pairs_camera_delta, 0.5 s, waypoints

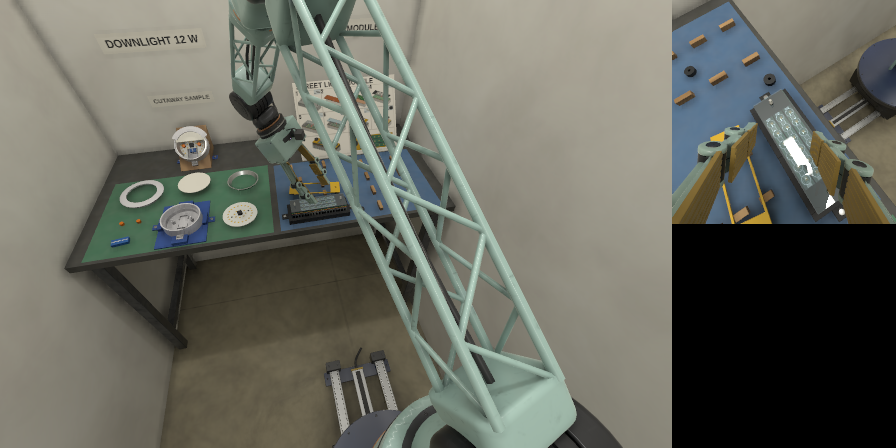R -65 -120 996, 48 64 60, -45 77 -45, 77. Camera 755, 0 -67 -74

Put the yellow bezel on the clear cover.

position x=+9 y=-19 z=+15 rotation rx=+9.3 ry=+7.6 rz=+38.5
